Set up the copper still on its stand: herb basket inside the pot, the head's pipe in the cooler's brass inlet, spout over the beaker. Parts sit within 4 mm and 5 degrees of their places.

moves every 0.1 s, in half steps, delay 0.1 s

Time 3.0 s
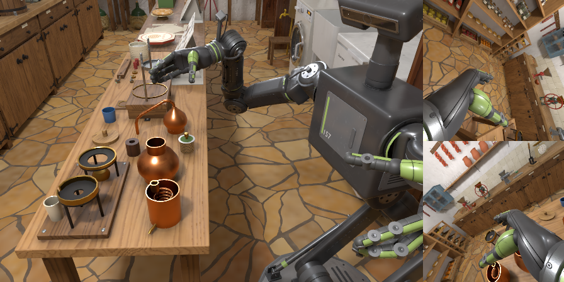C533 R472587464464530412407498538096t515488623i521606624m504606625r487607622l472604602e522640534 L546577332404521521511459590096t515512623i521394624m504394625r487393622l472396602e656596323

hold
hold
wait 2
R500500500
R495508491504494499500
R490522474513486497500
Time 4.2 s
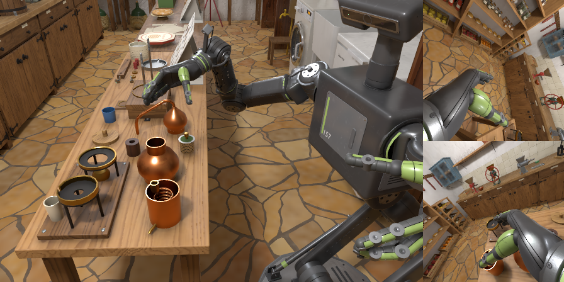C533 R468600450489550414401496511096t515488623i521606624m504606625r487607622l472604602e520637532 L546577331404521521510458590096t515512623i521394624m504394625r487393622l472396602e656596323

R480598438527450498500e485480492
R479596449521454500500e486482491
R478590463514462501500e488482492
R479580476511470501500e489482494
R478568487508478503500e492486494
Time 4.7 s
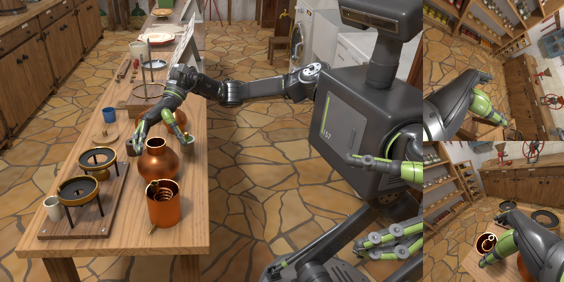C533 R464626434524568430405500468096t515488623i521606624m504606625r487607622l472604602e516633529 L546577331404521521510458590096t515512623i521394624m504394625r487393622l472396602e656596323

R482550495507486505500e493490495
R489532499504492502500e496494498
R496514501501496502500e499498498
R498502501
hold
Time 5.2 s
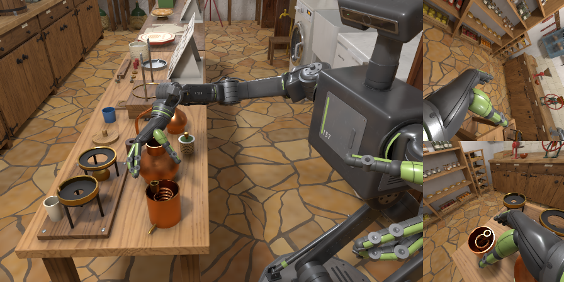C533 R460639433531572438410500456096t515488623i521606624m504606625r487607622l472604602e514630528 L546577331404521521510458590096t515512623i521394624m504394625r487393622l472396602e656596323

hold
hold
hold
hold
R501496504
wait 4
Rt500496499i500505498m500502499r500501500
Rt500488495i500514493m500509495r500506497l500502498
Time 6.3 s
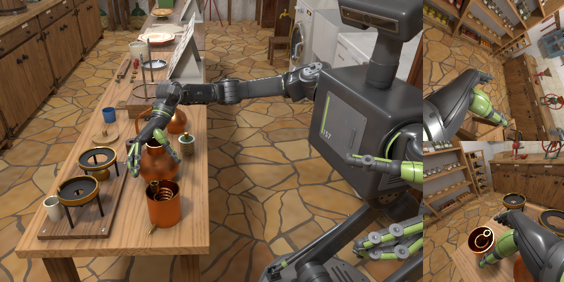C533 R460639433531572438410500456096t515488623i521606624m504606625r487607622l472604602e514630529 L546577331404521521510458590096t515512623i521394624m504394625r487393622l472396602e656596323

Rt499482489i500520487m500517489r500512493l499509494
Rt501481486i500519485m500518487r500519486l499513490
Rt500487489m500511491r500514489l497519483
Rt498494494m500508493l498513487
Rt497498497r500506495
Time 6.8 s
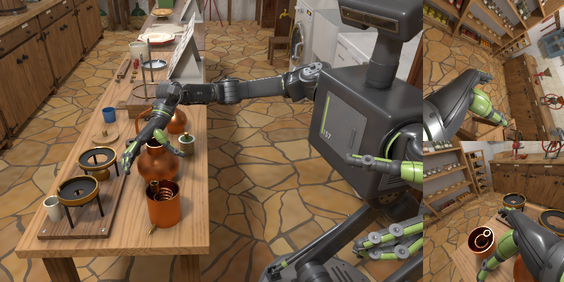C533 R460639433531572438410500456096t515465608i521629608m504626611r487626608l470620589e514630529 L546577331404521521510458590096t515512623i521394624m504394625r487393622l472396602e656596323

Rt499499498l500503496
R500500500t502504504i500492507m500493507r500493506l502493508
R502504496t502512509i500487510m500488510r500488510l502489511
R506510492t501511509i500487510m500488509r500488509l502489511
R510520484t501509506i500487508m500487508r500488508
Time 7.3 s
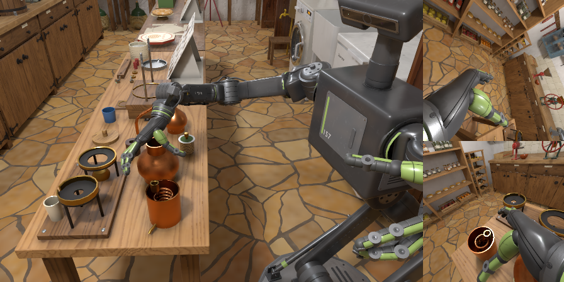C533 R460639433531572438410500456096t515469611i521623613m504623615r487623612l471617593e514630528 L546577331404521521510458590096t515512623i521394624m504394625r487393622l472396602e656596323

R511530477500502500500t500506504i500494504m500495504r500495503l500496503
R515538468i500495503m500495503r500495503
R516538467t500504502
R515534471498500501500t500504503i500499501
R513526478t500506501i500493502m500495501
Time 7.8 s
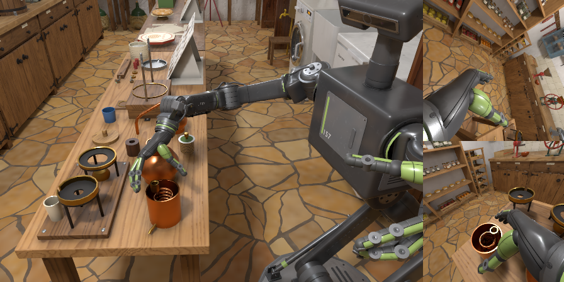C533 R463648425530572438410500457096t515480619i521611622m504612622r487612619l472609599e514635525 L546577331404521521510458590096t515512623i521394624m504394625r487393622l472396602e656596323

R508518485t500497498i500499500m500499500
R506510492t500505501i500499500
R503504497t500500501i500503499m500502500
hold
hold
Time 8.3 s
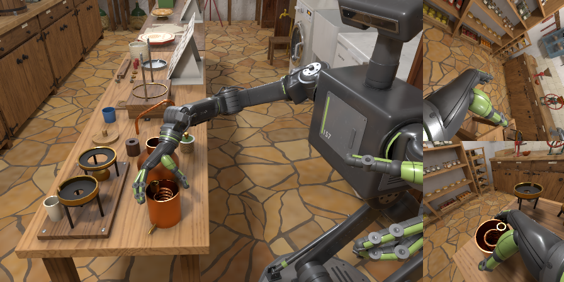C533 R465653421530572437410499457096t515485621i521608622m504610623r487611619l472609599e515637524 L546577331404521521510458590096t515512623i521394624m504394625r487393622l472396602e656596323

Ri500501500
Rt500507503i500495503m500493502r500493502l500492505
R501500502t500512503i500489503m500488502r500488502l500489507
R503502500t500512503i500487503m500489502
Rt500508501i500502499m500488501r500488501l501491504
Rt500506500m500495500r500494500
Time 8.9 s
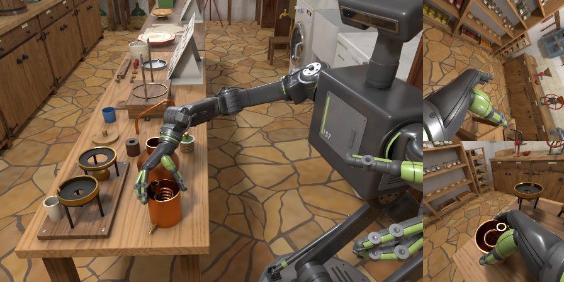C533 R465653421530572437410499457091t515494624i521600625m504600625r488600621l472598606e515637524 L546577331404521521510458590096t515512623i521394624m504394625r487393622l472396602e656596323

Rt500509501i500492501m500498500r500496500l500499500
Rt501528501i499479503m500494500r500497500
Rt502545497i499471502m500488500r500494501
Rt502549495i499476501m500486500r500492501
R498492501t502549493i500474500m500484499l499502499
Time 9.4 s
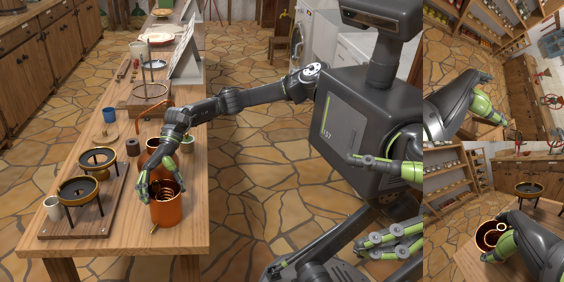C533 R466653421530572437410499457083t516499625i521597625m504598625r487595622l473590609e515637524 L546577331404521521510458590096t515512623i521394624m504394625r487393622l472396602e656596323

R498484501
R498468501m501483499
R498452501500502500500
R497436503
R493424504500504500500
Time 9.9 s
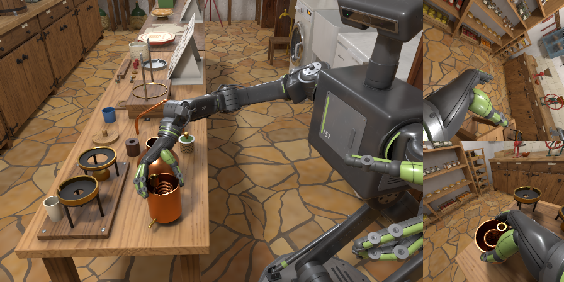C533 R465646421529572437409500457082t515500624i521596625m504598625r487595622l473589609e514635523 L546577331404521521510458590096t515512623i521394624m504394625r487393622l472396602e656596323

R486414502500508500500t501547494i499475501m500484499r501493500
R479408500500514500500
R469408501498518501500t501546494i500476501
R460410500498522501500
R452422500500528500500
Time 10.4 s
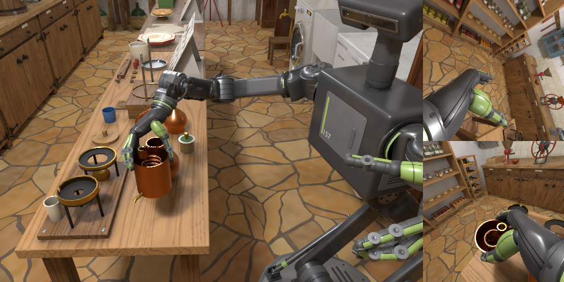C533 R459623421522572434405500468083t515500624i521597625m504598625r487595621l473589609e508624520 L546577331404521521510458590096t515512623i521394624m504394625r487393622l472396602e656596323

R445436498501532502500
R442450498501534502500
R439460497498538501500
R441472496498538501500
R441478496500536503500
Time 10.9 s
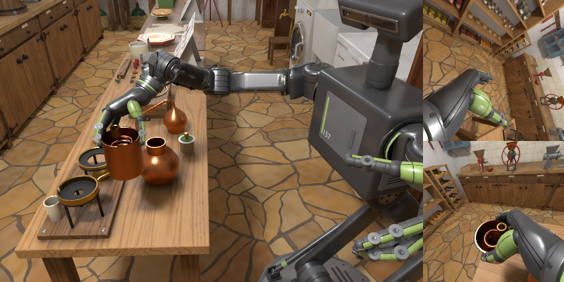C533 R442609419500572431400500500083t515500624i521597625m504598625r487595621l473589609e504613511 L546577331404521521510458590096t515512623i521394624m504394625r487393622l472396602e656596323

R441484496501536502500
R439488497500536500500
R441492496498536501500
R442498498500536503500
R446504497501534502500
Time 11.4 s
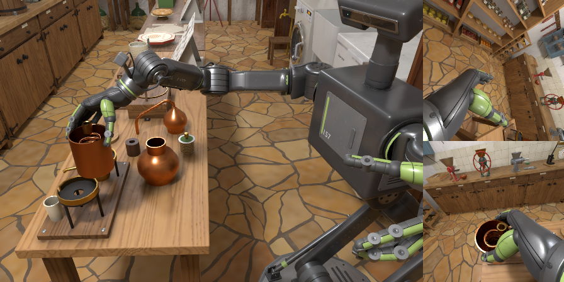C533 R424607418477572434406500533083t515500624i521597625m504598625r487595621l473589609e501606498 L546577331404521521510458590096t515512623i521394624m504394625r487393622l472396602e656596323

R452512497500530500500
R460522497498524501500
R467528499500520503500
R479534500501514502500e503498476
R489534502500508500500e501496492
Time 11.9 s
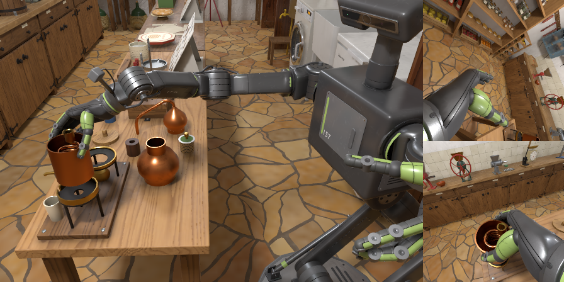C533 R412613417462572442416499554083t515500624i521597625m504598625r487595621l473590609e502604485 L546577331404521521510458590096t515512623i521394624m504394625r487393622l472396602e656596323

R497524503e499500498
R501512504500502500500e499500498
R503504503e500494500
Re501496502
hold
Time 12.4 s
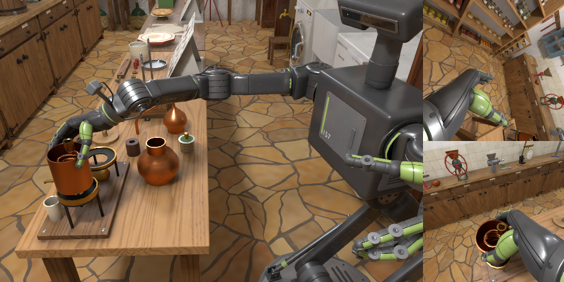C533 R410619417460572443418499557083t515500624i521597625m504598625r487595621l473590609e502603484 L546577331404521521510458590096t515512623i521394624m504394625r487393622l472396602e656596323

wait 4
R504494505
hold
hold
hold
R503500503
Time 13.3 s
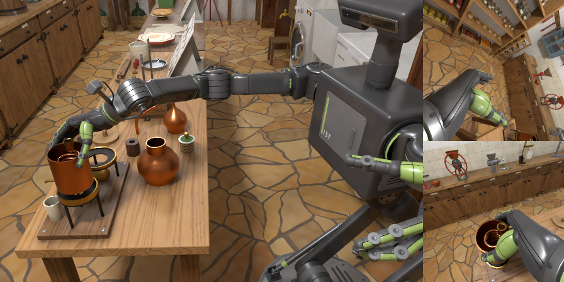C533 R411618417461572443418500557083t515500624i521597625m504598625r487595621l473590609e502603485 L546577331404521521510458590096t515512623i521394624m504394625r487393622l472396602e656596323

R503504503497500500500
R503508503t503546494i499475501r501492501
R501510504
R501510504
R503508503
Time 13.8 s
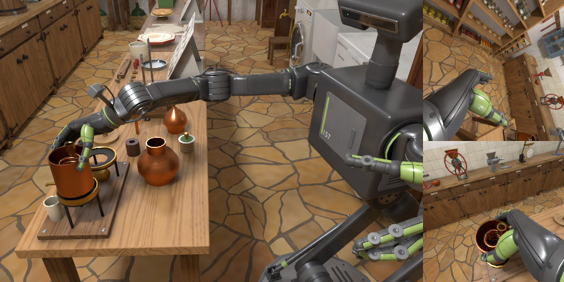C533 R410621417461572442418500557083t515500624i521597625m504598625r487595622l473590609e502605485 L546577331404521521510458590096t515512623i521394624m504394625r487393622l472396602e656596323

R503508503
R503510503
R503510503
R503508503
R503506503
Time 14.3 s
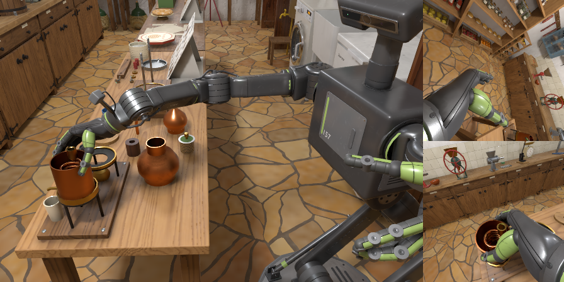C533 R411625417461572442418500557083t515500624i521597625m504598625r487595622l473591609e502607486 L546577331404521521510458590096t515512623i521394624m504394625r487393622l472396602e656596323

R503502503
R503500503
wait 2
Rt501535498i499481502m500488500r501494500l500501500
Rt500512501i500494501m500496500r500498500
R500496503t500499500i500501500m500501500r500501500
R501494504t500497500i500503500m500503500r500503500l500503499
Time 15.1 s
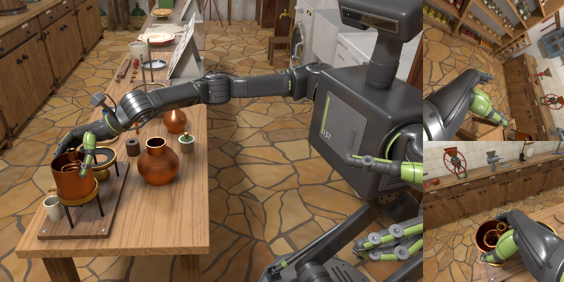C533 R411626417461572443418500557085t516498624i521598625m504598625r487596621l473592608e502608486 L546577331404521521510458590096t515512623i521394624m504394625r487393622l472396602e656596323

R504490507t500496500i500505500m500505500r500505500l500504498
R509484513t500487497i500514496m500516495r500515497l500514493
R515474524t500481492i500515493r500517495l500518489
R523464536t500486494i500510495l499516490
R534456548t500494496
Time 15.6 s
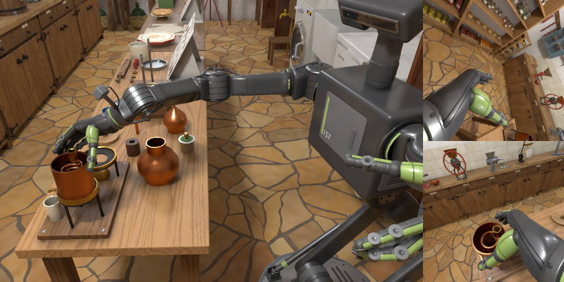C533 R413622421460572443418500557096t516481620i521613620m504614621r487613618l473606601e501607490 L546577331404521521510458590096t515512623i521394624m504394625r487393622l472396602e656596323

R542452557l499505496
R546464561t500501500
R548482561
R550502560
R553514560
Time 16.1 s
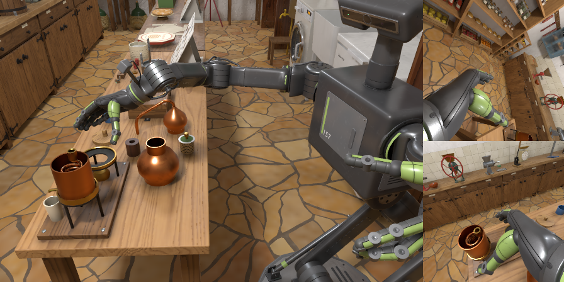C533 R425613435460571442418500557096t516479618i521615619m504615620r487615617l473610598e503605508 L546577331404521521511458590096t515512623i521394624m504394625r487393622l472396602e656596323

R559522568
R566524575
R569524578
R569524575
R570526577502498499500
